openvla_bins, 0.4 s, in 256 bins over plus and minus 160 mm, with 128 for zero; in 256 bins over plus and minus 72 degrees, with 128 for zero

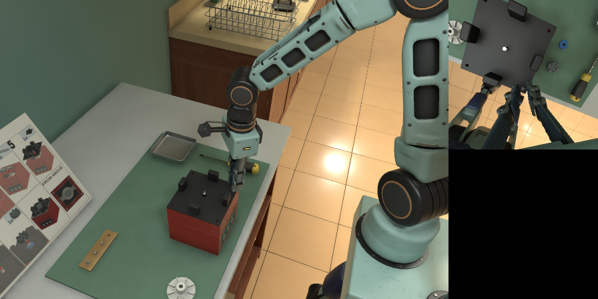R 28 80 949, -5 74 67, -30 -65 70, 16. Base. Camera 855, 5 -74 -67

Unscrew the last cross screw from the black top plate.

128 128 127 128 128 128 0 128 128 128
